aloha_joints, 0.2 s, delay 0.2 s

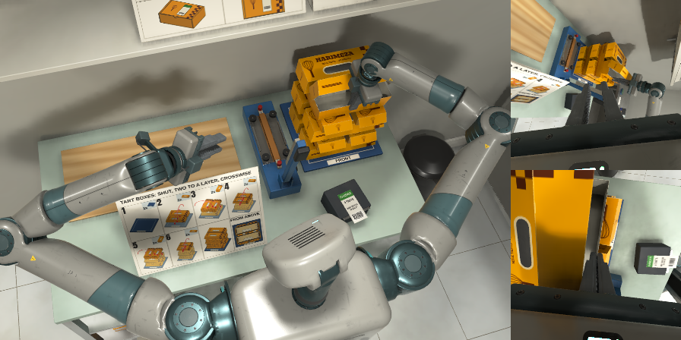R joints 99 56 -93 99 -90 87 132, 642 -372 298, 14 0 -99, -99 -1 -14, 1. L joints 90 55 -59 140 83 -64 129, 495 85 484, 46 -67 -57, 36 -45 82, 22. Torso joints 850. Base. Camera -165 203 1578, 45 -15 -88, -26 -97 3
[1.563, 0.953, -1.023, 2.451, 1.455, -1.109, 2.254, 0.17, 1.721, 0.981, -1.622, 1.732, -1.576, 1.520, 2.307, 0.01, 0.850, 0.000, 0.000, 0.000]

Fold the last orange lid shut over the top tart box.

[1.564, 0.953, -1.022, 2.451, 1.456, -1.109, 2.254, 0.17, 1.722, 1.016, -1.613, 1.797, -1.609, 1.489, 2.338, 0.11, 0.849, 0.000, 0.000, 0.000]
